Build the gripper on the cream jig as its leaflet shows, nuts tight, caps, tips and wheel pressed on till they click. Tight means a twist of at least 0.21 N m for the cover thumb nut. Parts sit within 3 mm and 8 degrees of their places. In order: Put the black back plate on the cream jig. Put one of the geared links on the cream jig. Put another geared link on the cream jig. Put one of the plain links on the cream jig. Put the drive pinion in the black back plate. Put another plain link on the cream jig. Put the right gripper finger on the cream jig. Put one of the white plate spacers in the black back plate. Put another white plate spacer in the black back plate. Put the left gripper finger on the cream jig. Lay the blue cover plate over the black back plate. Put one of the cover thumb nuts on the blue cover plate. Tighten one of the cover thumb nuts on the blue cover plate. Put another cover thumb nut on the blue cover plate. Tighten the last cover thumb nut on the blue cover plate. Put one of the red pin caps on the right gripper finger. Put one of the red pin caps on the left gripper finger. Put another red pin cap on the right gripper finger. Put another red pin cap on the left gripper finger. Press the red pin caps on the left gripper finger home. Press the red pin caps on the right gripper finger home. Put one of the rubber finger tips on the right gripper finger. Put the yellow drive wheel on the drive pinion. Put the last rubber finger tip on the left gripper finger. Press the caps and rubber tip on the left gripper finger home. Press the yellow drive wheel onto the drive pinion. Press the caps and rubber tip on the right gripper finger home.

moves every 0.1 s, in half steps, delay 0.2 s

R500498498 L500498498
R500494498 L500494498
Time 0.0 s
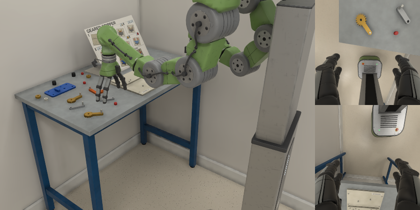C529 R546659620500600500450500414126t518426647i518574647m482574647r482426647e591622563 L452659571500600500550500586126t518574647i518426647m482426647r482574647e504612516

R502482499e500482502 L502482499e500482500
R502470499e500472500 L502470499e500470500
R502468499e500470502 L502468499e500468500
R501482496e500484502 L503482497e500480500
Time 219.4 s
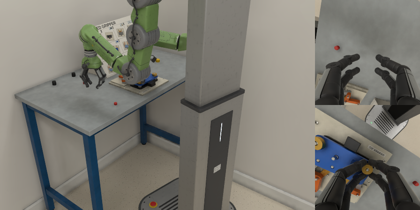C529 R478680649500600501485501401001t518492647i518509647m482510648r482490647e553618629 L423671619500600501403500526036t518526646i518474647m482473647r482527647e479634573

R502498499500608502500t500524485i500468478m500464477r500535478
R502498499500612500500t500526483i500466475m500463474r500535474
R502496499500614500500i500470478m500465476r500532477
R502496499500614502500m500464475
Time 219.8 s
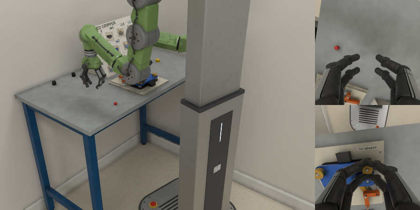C529 R478680649499600500425500434000t519495646i518501644m482505645r482498644e553620629 L423671619500600500403500526036t518526646i518474647m482473647r482527647e479634573

R502494499500616502500m500461473
R502496499498616500500t499528483
R502500499498618500500i500475481r500526480
R502504499498610500500
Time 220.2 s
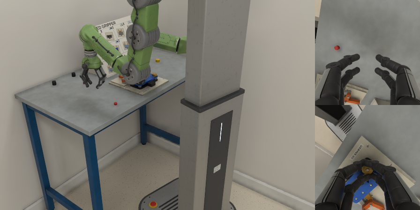C529 R478679649499600501400499507000t519493646i518498642m482507646r482502643e553623629 L423671619500600501403500526036t518526646i518474647m482473647r482527647e479634573

R504506499500598500500
R505508497500562500500
Ri500474481
hold
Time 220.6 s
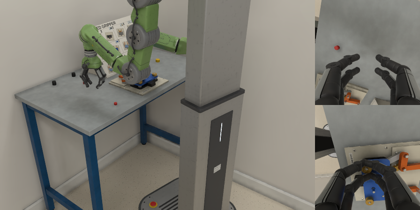C529 R477679649499600501430499571000t519492646i518498642m482509647r482503643e552625630 L423671619500600500403500526036t518526646i518474647m482473647r482527647e479634573

R508506494
Rt499527484m500459472r500525481
Rt499517490i500485490m500470481r500514489
Rt499497498i500508501m500495494r500491501
Rt499483500i500525504m500513498r500474504
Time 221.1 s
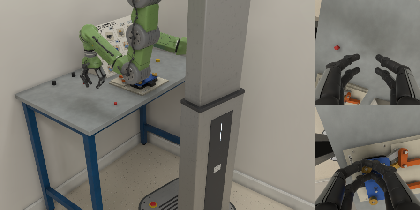C529 R477679649499600501433498574000t519493646i518498642m482510648r482503642e553625630 L423671619500600500403500526036t518526646i518474647m482473647r482527647e479634573

Rt499483501i500527505m500514499r500469505
R505500495t500485502i500531507r500464507
Rt500495501i500520504r500466507
R502498499i500505501m500504501r500489502
